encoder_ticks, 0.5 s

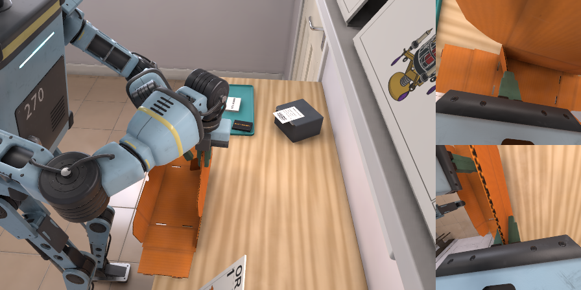R joints 93 22 -74 81 83 -101 -33, 518 -111 186, -5 2 -100, 100 0 -5, 3. L joints 56 14 -61 109 23 -100 68, 453 17 75, 46 -8 -88, 0 -100 9, 0. Torso joints 499. Base. Camera 613 -734 811, -7 74 -67, 99 10 0
3111,2302,1205,2967,2993,894,1675,3,2684,2206,1350,3291,2312,912,2823,0,499,0,0,2048

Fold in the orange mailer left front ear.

3104,2296,1200,2956,3000,890,1669,0,2751,2293,1266,3443,2410,844,2608,0,498,0,0,2048
